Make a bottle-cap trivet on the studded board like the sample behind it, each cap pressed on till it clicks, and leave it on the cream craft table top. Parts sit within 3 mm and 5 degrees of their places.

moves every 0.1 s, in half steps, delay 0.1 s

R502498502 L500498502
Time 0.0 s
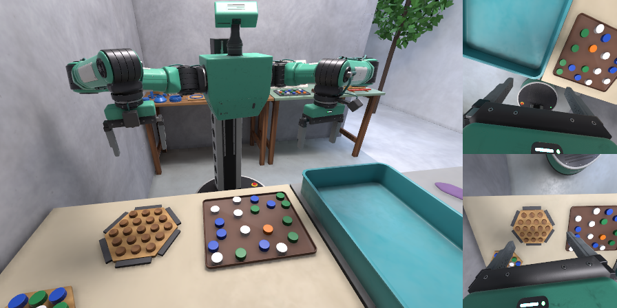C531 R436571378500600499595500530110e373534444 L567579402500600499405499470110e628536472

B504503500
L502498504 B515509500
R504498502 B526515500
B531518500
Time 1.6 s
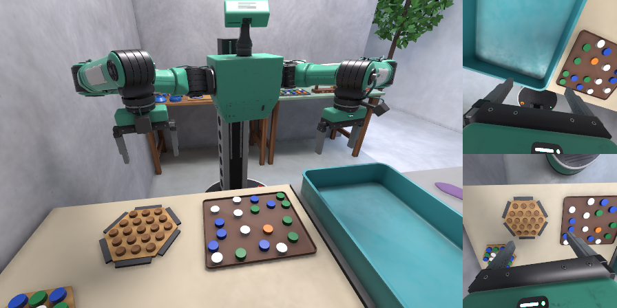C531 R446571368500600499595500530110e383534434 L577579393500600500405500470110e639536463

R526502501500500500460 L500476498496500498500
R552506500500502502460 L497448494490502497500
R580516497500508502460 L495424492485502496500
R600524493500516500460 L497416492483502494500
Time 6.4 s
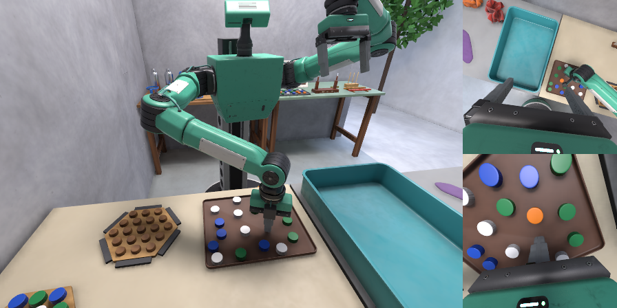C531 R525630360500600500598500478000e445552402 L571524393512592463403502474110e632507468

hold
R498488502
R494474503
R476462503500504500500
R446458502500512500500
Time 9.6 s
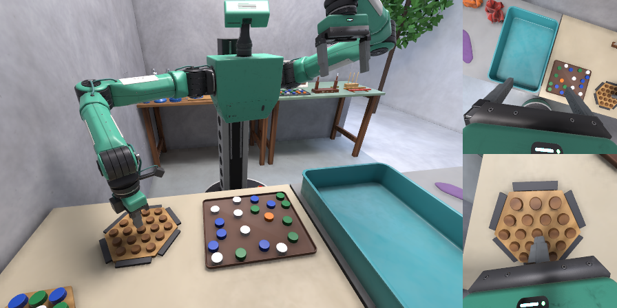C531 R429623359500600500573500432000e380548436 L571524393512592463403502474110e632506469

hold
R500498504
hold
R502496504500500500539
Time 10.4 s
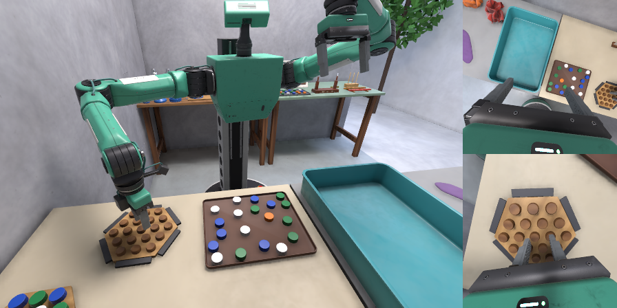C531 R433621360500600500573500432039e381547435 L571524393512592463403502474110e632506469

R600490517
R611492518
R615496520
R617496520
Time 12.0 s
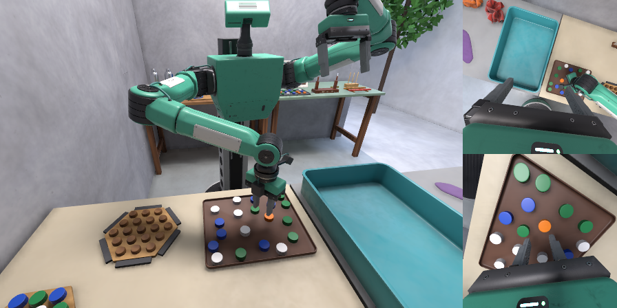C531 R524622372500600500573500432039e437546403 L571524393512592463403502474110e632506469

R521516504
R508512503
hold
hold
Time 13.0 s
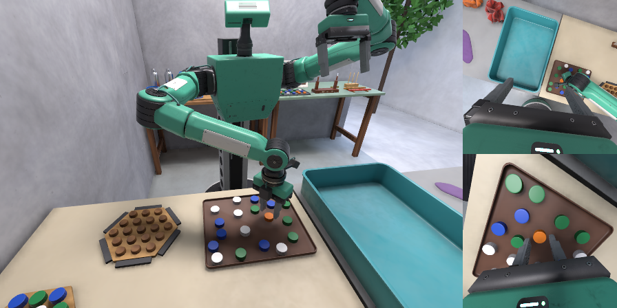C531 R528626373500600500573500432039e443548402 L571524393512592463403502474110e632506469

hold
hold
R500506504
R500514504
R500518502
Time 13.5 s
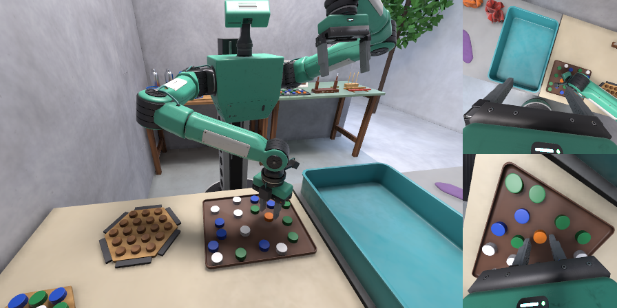C531 R528627373500600500574500432039e443549402 L571524393512592463403502474110e632506469

R500514502
R500508502
hold
hold
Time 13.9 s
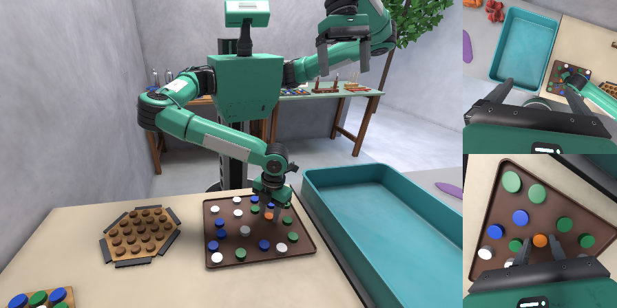C531 R528630373500600500574500432039e443550402 L571524393512592463403502474110e632506469

R500498502500500500461
hold
hold
hold
R498494502
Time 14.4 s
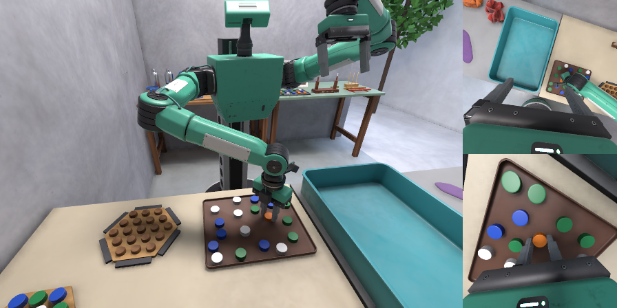C531 R528630373500600500574500432030e443550402 L571524393512592463403502474110e632506469

R496482502
R488466499
R461460496
R433460493
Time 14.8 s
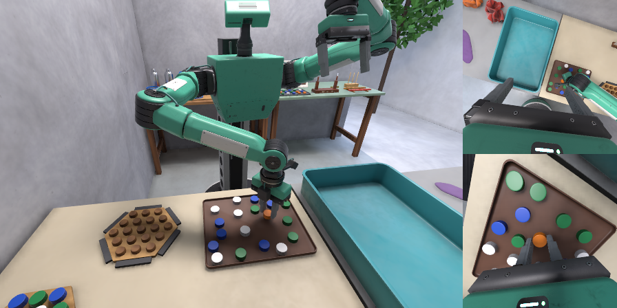C531 R526626372500600500573500432030e442549402 L571524393512592463403502474110e632506469

R411470491
R402478490
R398486489500500502500e424490524
R396492489e425490528
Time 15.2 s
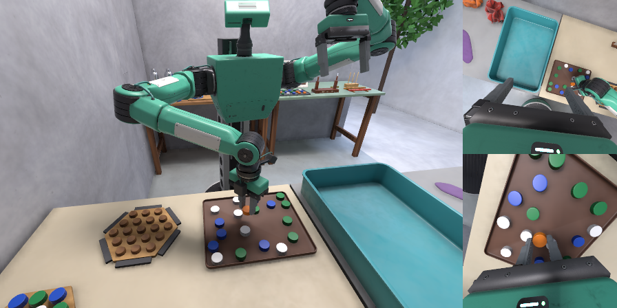C531 R508620370501600500573499432030e426546406 L571524393512592463403502474110e632506469

R396494489
R398494489
R396496489
R398498489
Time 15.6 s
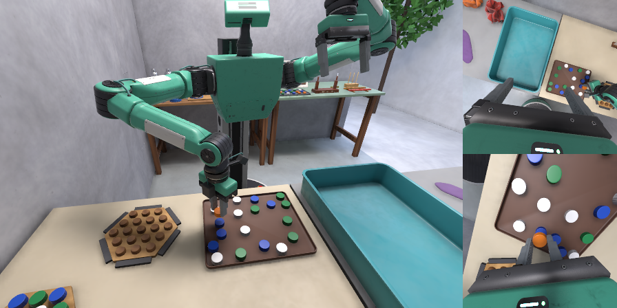C531 R485619368500600500574500432030e409544413 L571524393512592463403502474110e632506469

R398498489
R398498489e444498540
R398498489
R398498489
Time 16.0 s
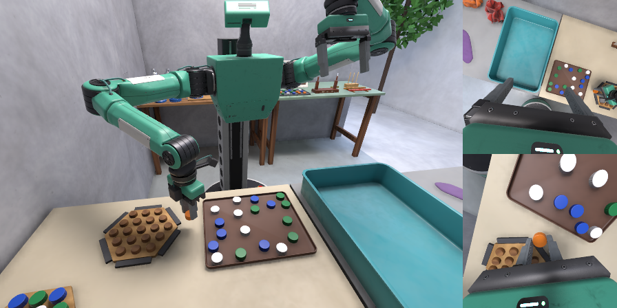C531 R464619365500600500574500432030e395545422 L571524393512592463403502474110e632506469

R396500489
R398502489
R406504490
R417504491
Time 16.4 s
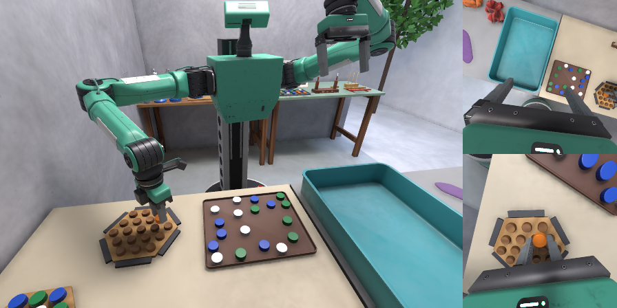C531 R442620363500600500573500432030e384546432 L571524393512592463403502474110e632506469

R435508493e482502520
R453510495e491496511
R476512499e498498502
R492510501e502504498
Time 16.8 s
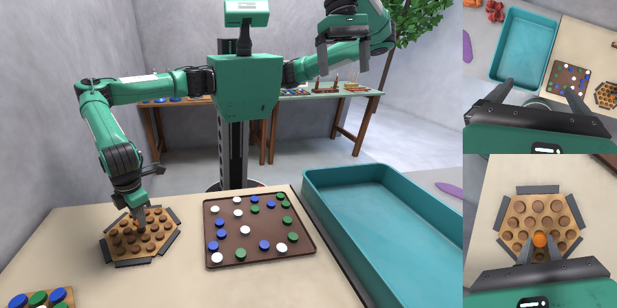C531 R429622361500600500573500432030e380547437 L571524393512592463404502474110e632506469

hold
hold
hold
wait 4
R502504504
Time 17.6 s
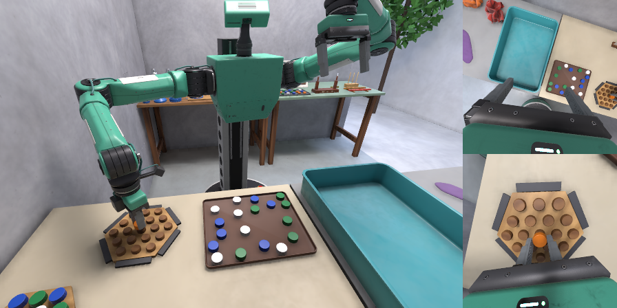C531 R428624361499600500573500432030e379547437 L571524393512592463403502474110e632506469

R502512504
R502518504
R502518502
R502516502498500498500
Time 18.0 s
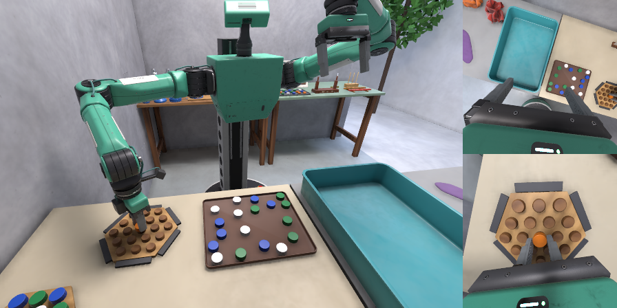C531 R429627361499600500573501432030e380548437 L571524393512592463403502474110e632506469

R500512502
R500510502
R500510502
hold
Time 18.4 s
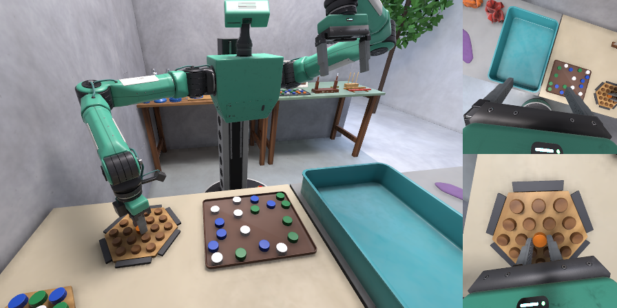C531 R429629361500600499573499432030e380549437 L571523393512592463403502474110e632506469

hold
hold
R500498502
R500490504
R502488504500500500500
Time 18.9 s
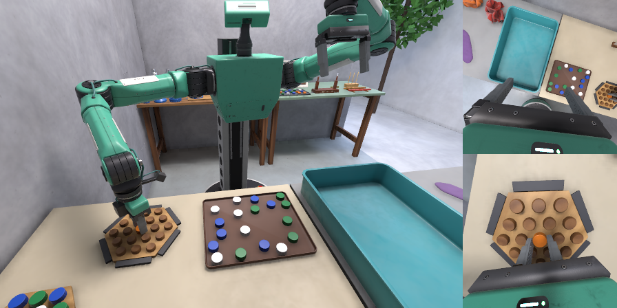C531 R429629361500600500573500432030e380549437 L571524393512592463403502474110e632506469

hold
R502492502
hold
hold
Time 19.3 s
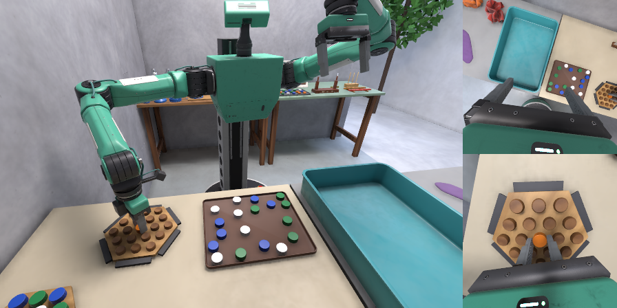C531 R429628361500600500573500432030e380549437 L571524393512592463403502474110e632506469

hold
R500500504
R500502504500500500510
R500502502500500500505
hold
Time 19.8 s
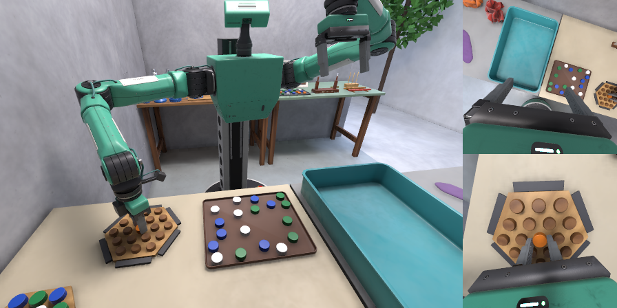C531 R429629361500600500573500432031e380549437 L571524393512592463403502474110e632506469

hold
R502494502
R504480504
R513466507500500500504
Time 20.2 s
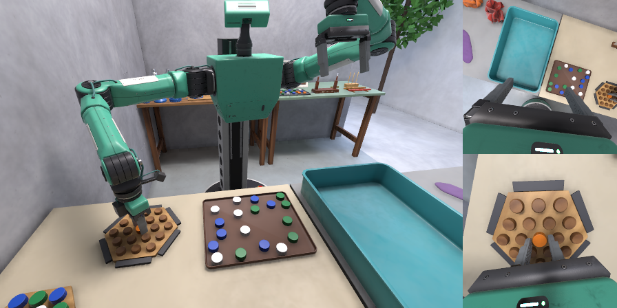C531 R429628361500600500574500432035e380549437 L571524393512592463403502474110e632506469

R538460516
R565462525
R590472535e525484473
R603484539e531490467
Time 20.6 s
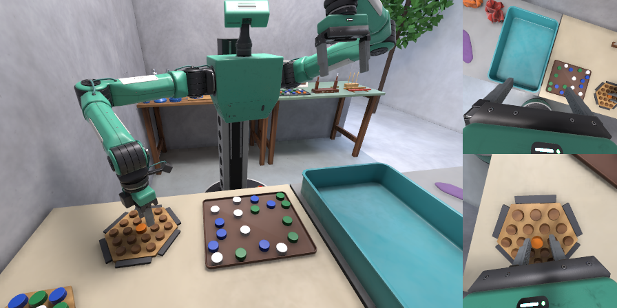C531 R436621364500600500574500432039e380547436 L571524393512592463403502474110e632506469

R607490541e540492460
R609496543
R609500543500500500500
R609502543
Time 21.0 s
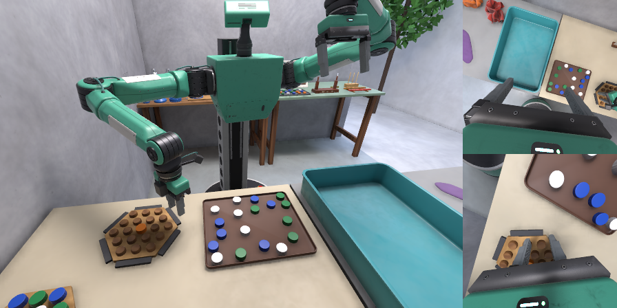C531 R458620371500600500573500432039e387545429 L571524393512592463403502474110e632506469

R597506538
R584510533
R563516525
R540520518e532504478
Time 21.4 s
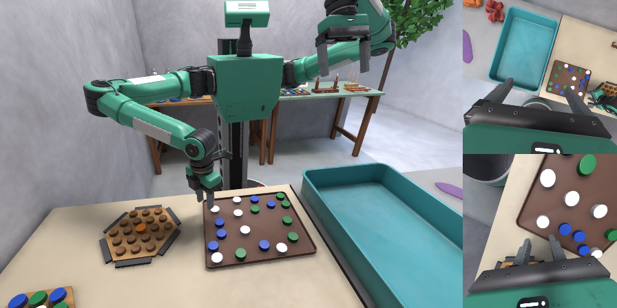C531 R479621379500600500573500432039e398546420 L571524393512592463403502474110e632506469

R519518510
R506512503
R500506502
hold
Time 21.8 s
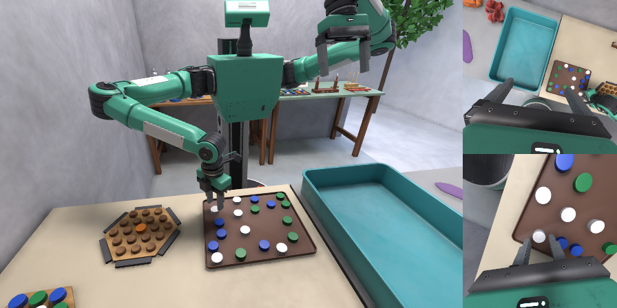C531 R484625381500600500573500432039e402546417 L571524393512592463403502474110e632506469

hold
hold
R498506504
R498516504
R498518504
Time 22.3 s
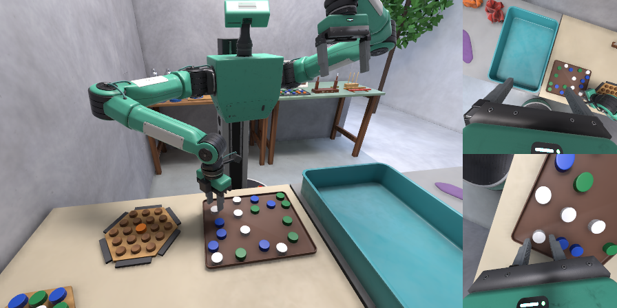C531 R484626381500600500573500432039e402547417 L571524393512592463403502474110e632506469

R500514502
R502506502
R502502502
hold
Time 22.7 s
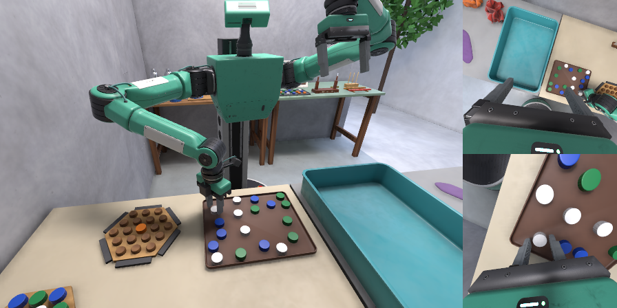C531 R484630381500600500573500432039e402548417 L571524393512592463403502474110e632506469

R500498502500500500461
hold
hold
hold
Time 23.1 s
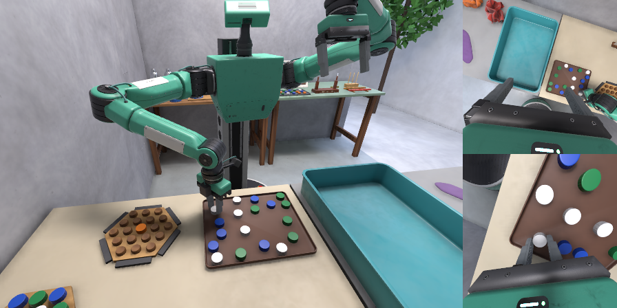C531 R484630381500600500573500432029e402548417 L571524393512592463403502474110e632506469

R500494502
R498480502
R490466501
R465456494
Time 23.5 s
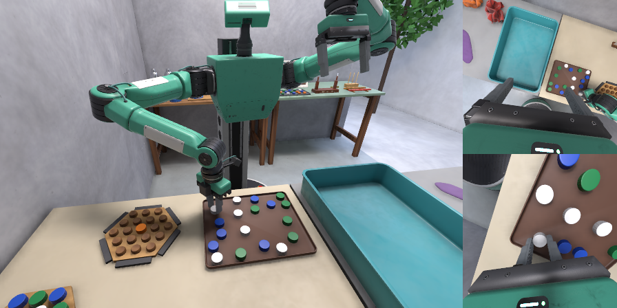C531 R484628381500600500573500432029e402548417 L571524393512592463403502474110e632506469

R440458488
R420468484
R412482483e452494539
R408492482e452496541
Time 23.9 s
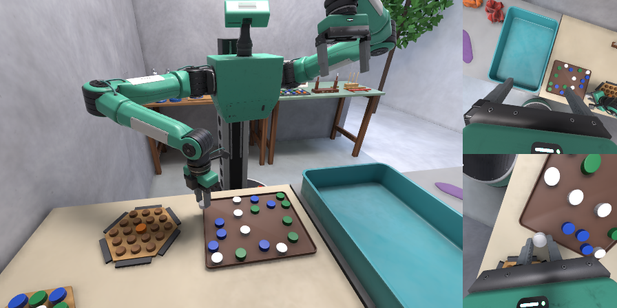C531 R473621379501600500574499432029e393546424 L571524393512592463403502474110e632506469

R408496482e454500543
R408498482e462506538
R408498482e462506540
R412500483
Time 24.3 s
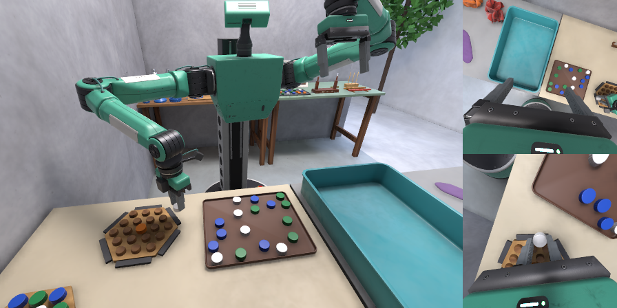C531 R453620375500600500573500432029e383546433 L571524393512592463403502474110e632506469

R418506485
R436508487
R455512491
R475512497
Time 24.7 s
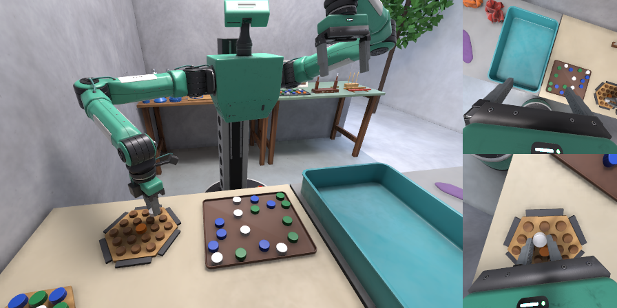C531 R435621371500600500574500432029e377547441 L571524393512592463403502474110e632506469

R492510501
hold
hold
hold
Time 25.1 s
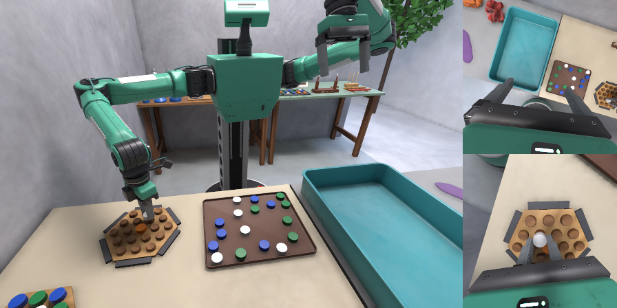C531 R432624370500600500573500432029e376548442 L571524393512592463403502474110e632506469

R500504502
R502512502
R502516502
R502516502
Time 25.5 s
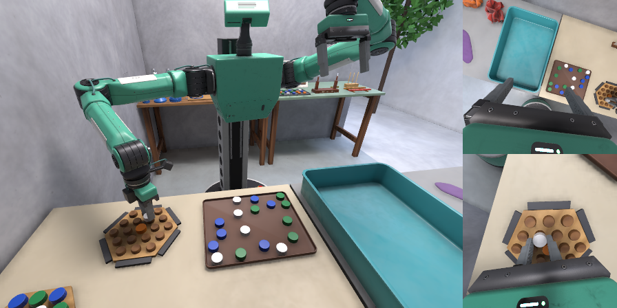C531 R432626370500600500573500432029e376548441 L571524393512592463403502474110e632506469

R500516504
R500516502
R500512502
R500512502
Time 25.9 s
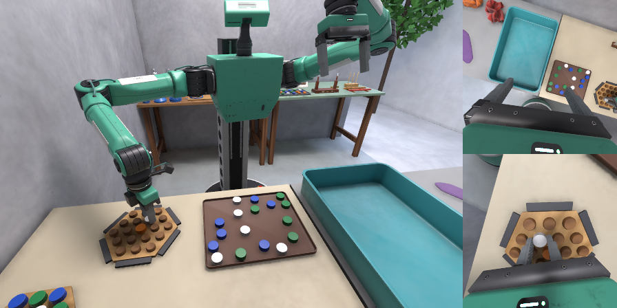C531 R432628370500600500574500432029e376549441 L571524393512592463403502474110e632506469

hold
hold
R500500502
R500492502
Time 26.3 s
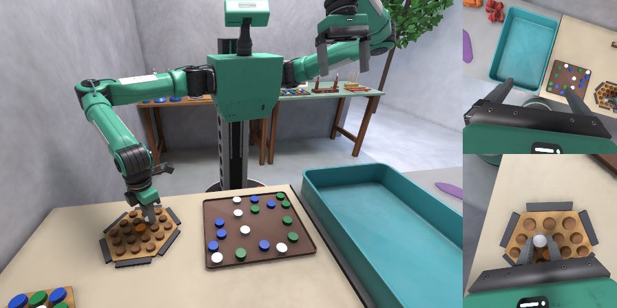C531 R432628371500600500574500432029e377549441 L571524393512592463403502474110e632506469

R500490502
hold
hold
R500492502
